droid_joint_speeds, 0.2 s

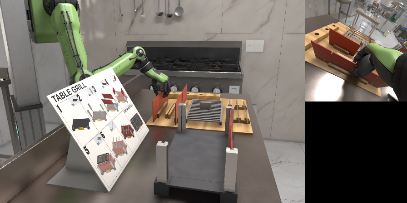R joints -3 25 118 -86 56, 452 -310 967, 10 10 -99, 70 -72 -1, 16, tips 15 31 124, 24 62 125, 6 63 125, -10 40 66. Torso joints 842. Base. Camera -216 -1352 1318, 49 82 -30, 86 -52 -2

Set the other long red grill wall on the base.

[0.01, 0.01, 0.04, -0.04, 0.00, 0.83, 0.000, 0.000, 0.000, 0.000, 0.000, 0.000, 0.000, 0.000, 0.000, 0.000, 0.000, 0.000, -0.039, 0.000, 0.000, 0.00]
